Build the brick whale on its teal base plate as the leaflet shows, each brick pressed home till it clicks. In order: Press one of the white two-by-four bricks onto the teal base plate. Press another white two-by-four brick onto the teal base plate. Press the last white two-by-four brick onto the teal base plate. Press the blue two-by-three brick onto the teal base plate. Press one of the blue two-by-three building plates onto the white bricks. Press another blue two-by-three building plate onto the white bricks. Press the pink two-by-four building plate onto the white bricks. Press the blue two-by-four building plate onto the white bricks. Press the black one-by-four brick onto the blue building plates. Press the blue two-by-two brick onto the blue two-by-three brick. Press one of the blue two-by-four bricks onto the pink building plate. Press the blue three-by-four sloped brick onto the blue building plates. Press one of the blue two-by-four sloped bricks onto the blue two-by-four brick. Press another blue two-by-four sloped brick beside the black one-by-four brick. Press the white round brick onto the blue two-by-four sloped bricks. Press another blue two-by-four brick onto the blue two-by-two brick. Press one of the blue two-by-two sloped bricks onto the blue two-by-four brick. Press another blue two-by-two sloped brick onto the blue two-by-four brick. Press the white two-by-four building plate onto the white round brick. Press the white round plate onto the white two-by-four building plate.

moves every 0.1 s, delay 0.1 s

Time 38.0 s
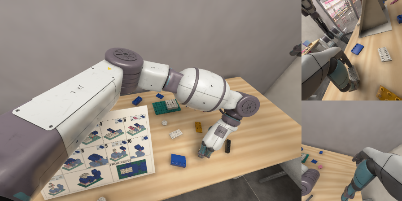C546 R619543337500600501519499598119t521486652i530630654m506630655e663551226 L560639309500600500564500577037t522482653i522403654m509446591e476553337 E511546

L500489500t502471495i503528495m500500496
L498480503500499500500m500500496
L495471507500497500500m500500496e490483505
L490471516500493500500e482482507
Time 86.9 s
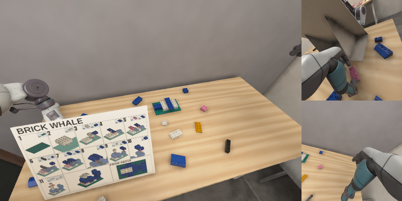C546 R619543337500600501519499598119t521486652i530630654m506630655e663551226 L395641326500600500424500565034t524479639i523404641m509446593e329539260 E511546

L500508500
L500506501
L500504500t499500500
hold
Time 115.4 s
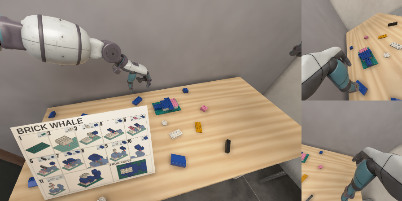C546 R619543337500600501519499598119t521486652i530630654m506630655e663550226 L483612386501600500411500455047t522488654i521396655m509446593e372513318 E511546

L484500503500477500500e488497490
L484501503500478501500e484514491
L486500504500481501500e484520492
L489500504501485500500e488519494
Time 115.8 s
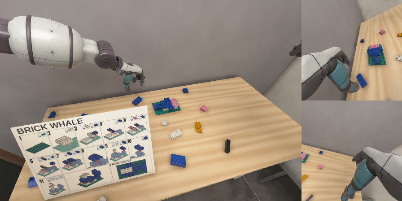C546 R619543337500600501519499598119t521486652i530630654m506630655e663550226 L476612387500600500430500428047t522488654i521396655m509446593e368511314 E511546

L494500502501491500500
L497500501500495500500
hold
hold
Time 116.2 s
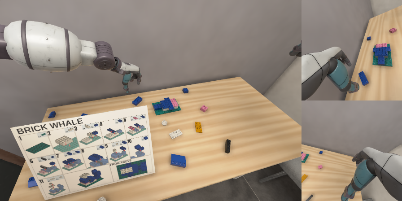C546 R619543337500600501519499598119t521486652i530630654m506630655e663550226 L473612388500600500440500420047t522488654i521396655m509446593e364515312 E511546

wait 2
Ri498500500m500484500
Ri495500500m500452488
Ri493500499m502432459
Ri494500499m503445442
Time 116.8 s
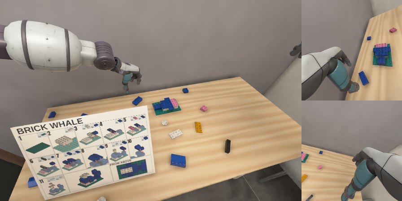C546 R619543337500600501519499598113t521486652i528629654m506609653e663550226 L473612388500600500440500420047t522488654i521396655m509446593e364515312 E511546

Rm503474454
hold
Rm500499493
Rm500500498
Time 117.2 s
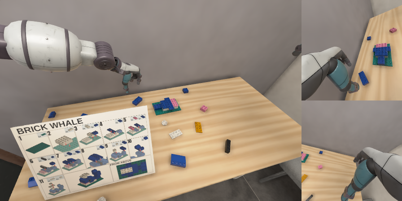C546 R619543337500600501519499598086t521486652i522629653m509555595e663550226 L473612388500600500440500420047t522488654i521396655m509446593e364515312 E511546

hold
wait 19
L505500496500504500500
L512500492500509500500e501505502
L522500485500517500500e504509505
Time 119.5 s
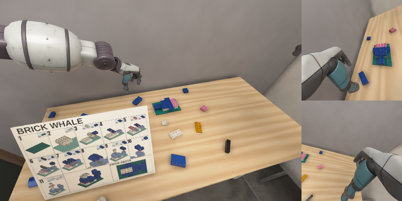C546 R619543337500600501519499598086t521486652i522629653m509555593e663550226 L473612388500600500439500421047t522488654i521396655m509446593e365515313 E511546

L532501478500525501500
L541500472500532500500
L547499468500535500500
L549500467500536500500
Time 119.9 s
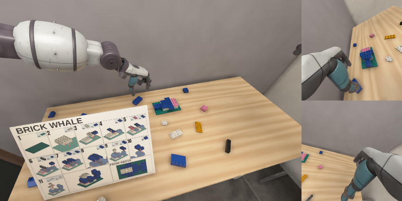C546 R619542337500600501519499598086t521486652i522629653m509555593e664550226 L487611378499600500415500448047t522488654i521396655m509446593e369517316 E511546

L549501466499536500500e530515523
L549501467499535499500e534518524
L550500467499535499500e539521525
L549502466499535500500e543523525
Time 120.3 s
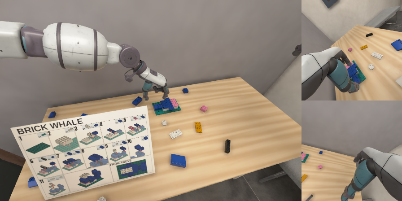C546 R619543337500600501519499598086t521486652i522629653m509555593e664550226 L508612364500600501400500498047t522488654i521396655m509446593e381523326 E511546

L550500466499535500500e548518524
L550501466499534500500e554517523
L550500467500534500500e559516521
L550501468500534500500e565515519
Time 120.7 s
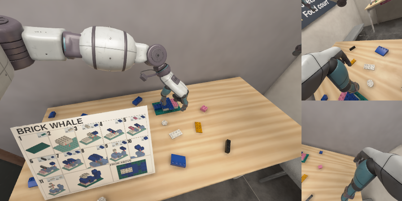C546 R619543337500600501519499598086t521486652i522629653m509555593e664550226 L528612349500600500412500548047t522488654i521396655m509446593e402531336 E511546

L550500469500534500500e568513515
L550500469499534500500e573511511
L551500469500534500500e577508506
L551501469500534501500e582508501
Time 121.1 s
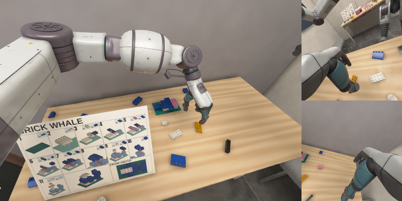C546 R619543337500600501519499598086t521486652i522629653m509555593e663550226 L550612336501600500448501585047t522488654i521396655m509446593e431536343 E511546

L551501471501534501500e583507495
L549505474501534500500e582507489
L546510477501532500500e577516483
L540521481501528500500e567537478
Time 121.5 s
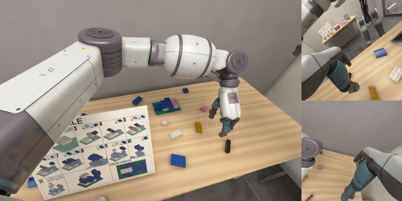C546 R619543337500600501519499598086t521486652i522629653m509555593e663550226 L571612323501600499497501600047t522488654i521396655m509446593e466540341 E511546

L534531484501524500500e557541476
L527537489501519500500
L522536492501515500500
L514527495502510500500
